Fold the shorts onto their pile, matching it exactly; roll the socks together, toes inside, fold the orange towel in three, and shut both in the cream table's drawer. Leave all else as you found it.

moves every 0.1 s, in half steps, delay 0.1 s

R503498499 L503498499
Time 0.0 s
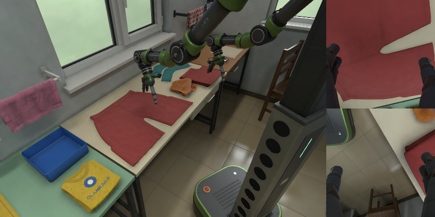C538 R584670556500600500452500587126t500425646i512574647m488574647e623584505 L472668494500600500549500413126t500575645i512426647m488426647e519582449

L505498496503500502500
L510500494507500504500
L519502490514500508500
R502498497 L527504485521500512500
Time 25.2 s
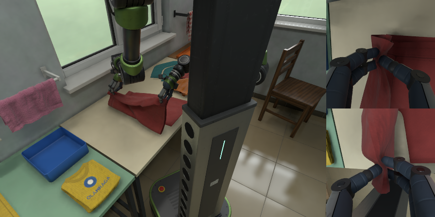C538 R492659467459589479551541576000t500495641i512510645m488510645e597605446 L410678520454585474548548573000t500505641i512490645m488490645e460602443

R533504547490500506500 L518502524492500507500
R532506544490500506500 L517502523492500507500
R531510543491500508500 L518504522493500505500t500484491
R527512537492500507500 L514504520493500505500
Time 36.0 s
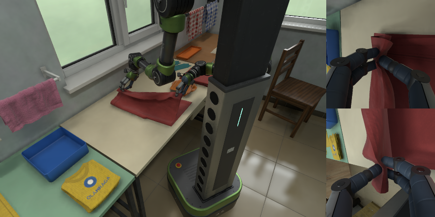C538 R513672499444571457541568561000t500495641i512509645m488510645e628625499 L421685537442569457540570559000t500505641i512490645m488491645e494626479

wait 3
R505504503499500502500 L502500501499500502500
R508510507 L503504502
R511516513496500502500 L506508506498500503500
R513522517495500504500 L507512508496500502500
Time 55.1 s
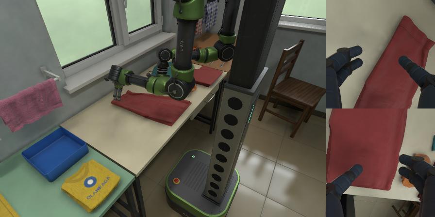C538 R487663505488591539504461592061t500460646i512538647m488538647e579608516 L426665493478595522513481597061t500540646i512462647m488462646e513608425

R508518523492488498500 L522520501491530504500
R507520525492486498500t500498500i500502500m500502500 L525524501490534506500t500502500i500498500m500498500
R507522525492484498500 L525524501490538506500
R508522523492484498500t500498500i500502500m500502500 L525524501488538505500t500502500i500498500m500498500
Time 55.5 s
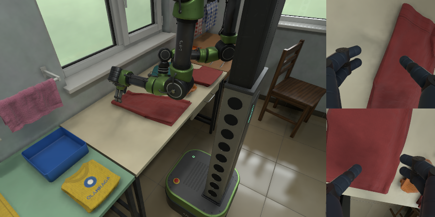C538 R488667509486593534495465594064t500459646i512540647m488540647e581608516 L430670493479596520533488594065t500542646i512460647m488460646e512608426

R509522524492486498500 L525522501489538503500
R507520525492486498500t500498500i500502500m500502500 L527520502489536503500t500502500i500498500m500498500
R507520525491486499500 L527522502489536503500
R505520524491484499500t500498500i500502500m500502500 L527522502488536505500t500502500i500498500m500498500
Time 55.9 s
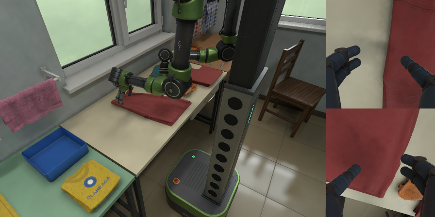C538 R489671513485595528487470595067t500457646i512541646m488541647e581608515 L434673494481597518552494585068t500543646i512458647m488459646e510608427

R508522523492484498500 L525522501488538505500
R506520522492484498500t500498500i500502500m500502500 L527520502488538505500i500498500m500498500
R506520522492486498500m500502500 L525518501489538503500t500501500
R503520523492486498500t500498500i500502500m500502500 L527518502491536504500t500502500i500498500m500498500
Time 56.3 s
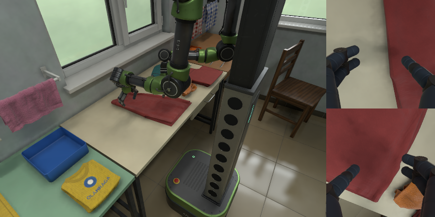C538 R490675517483596521477476594071t500455646i512543646m488543647e581608515 L438678494482597515570502571071t500544646i512457647m488457646e509608428

R503520523492486498500m500502500 L527518502491536504500
R504520521492484498500t500498500i500502500m500502500 L527520502488536505500t500502500i500498500m500497500
R506520522492484498500i500502500 L526518503489538503500m500498500
R504520521495482497500t500498500i500503500m500503500 L527518502489538503500t500502500i500497500m500497500
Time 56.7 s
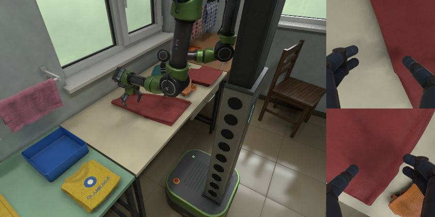C538 R490679521483598514468481593074t500454646i512545647m488545647e579608515 L443681494483598513585508552074t500546646i512455647m488455646e507608429

R503518523496480495500m500502500 L529516503491538499500i500498500
R504518521497478494500t500497500i500503500m500503500 L529514503491538499500t500503500i500497500m500497500
R503518523500478493500t500498500 L529514503492538498500
R501518522500478493500t500497500i500503500m500503500 L529514503492538498500t500503500i500497500m500497500
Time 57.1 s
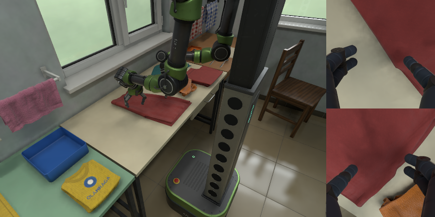C538 R491682525484598509456485588079t500451646i512548647m488547647e575608516 L448684495485598511595511530079t500548646i512453647m488452646e506607431

R502518520500478493500i500502500 L529512503492538498500
R502516520500478493500t500497500i500503500m500503500 L530510504492538498500t500503500i500497500m500497500
R502516520500478493500i500502500 L530512504492538498500i500498500m500498500
R501516522500476493500t500498500i500503500m500503500 L529514503492538498500t500503500i500497500m500498500
